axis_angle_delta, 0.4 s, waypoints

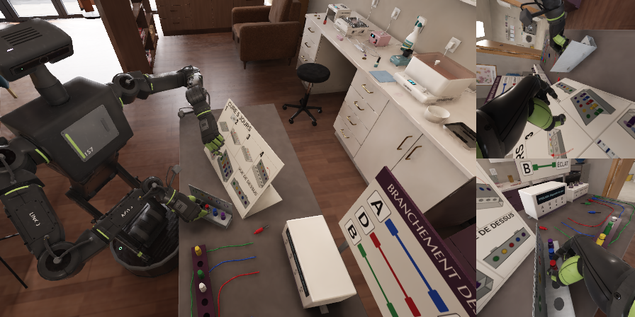R 509 37 62, 28 57 -77, 90 -43 1, 10, tips 16 29 124, 16 64 125, 7 45 64, -10 42 57, -22 41 52. L 461 243 178, 53 22 -82, -38 93 1, 24, tips 15 -20 124, 15 -74 126, 7 -43 74, -10 -40 66, -21 -39 59. Base. Camera 804 -276 842, -29 58 -76, 89 45 0

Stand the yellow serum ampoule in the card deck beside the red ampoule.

right position: -0.5 -1.3 1.6; gripper: 1.6; thumb: -0.1 -0.5 0.0; index: -0.1 0.5 0.0; middle: 0.0 0.0 0.8; ring: 0.0 -0.1 0.7; little: 0.1 -0.2 0.7
left position: 0.0 -0.1 0.0; gripper: 2.4; thumb: 0.0 0.0 0.0; index: 0.0 0.0 0.0; middle: 0.0 0.0 -0.1; ring: 0.0 0.0 0.0; little: 0.0 0.0 0.0
base: 0.0 0.0 0.0
